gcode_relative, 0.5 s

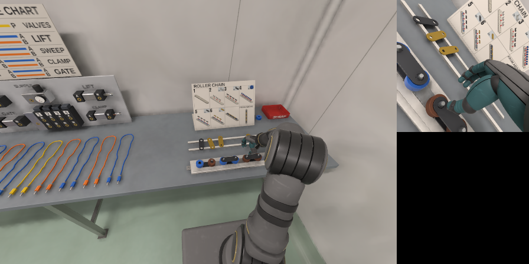R 479 -173 82, 0 1 -100, 98 19 1, 41, tips 12 12 105, 18 66 106, 3 66 105. Base. Head -8 43. Camera 21 147 669, 72 -10 -68, -14 -99 0

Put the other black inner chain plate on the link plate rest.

G91 G1 X-11.1 Y-17.8 Z-32.6 A0.3 B-0.3 C-5.7 S41.5
